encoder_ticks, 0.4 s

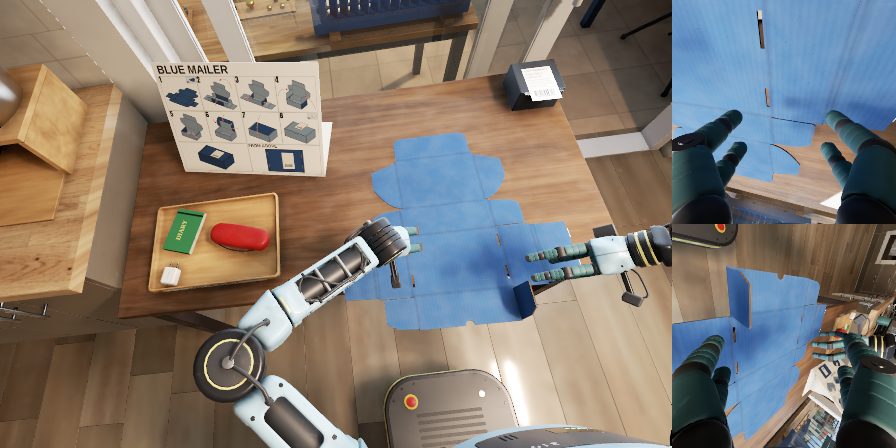R joints 20 57 -12 129 100 -79 -46, 387 -132 146, 8 73 -67, -10 68 73, 112, tips 18 -66 131, 19 66 131, -19 66 131, -19 -66 131. L joints 105 51 -112 112 84 -58 -27, 508 147 69, 31 -20 -93, 3 98 -20, 80, tips 19 48 131, 19 -48 131, -19 -48 131, -19 48 131. Torso joints 591. Base. Camera 228 236 859, 41 5 -91, -11 -99 -10
2278,2698,1914,3511,3190,1151,1522,112,18,-66,131,19,66,131,-19,66,131,-19,-66,131,3247,2623,771,3320,3008,1393,1744,80,19,48,131,19,-48,131,-19,-48,131,-19,48,131,591,0,0,2048

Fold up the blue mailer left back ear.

2663,2449,1455,3560,2692,891,1901,112,18,-65,131,19,66,131,-19,66,132,-19,-66,131,3088,2777,898,3051,3540,1454,1162,69,19,45,131,19,-46,131,-19,-45,131,-19,45,131,589,0,0,2048
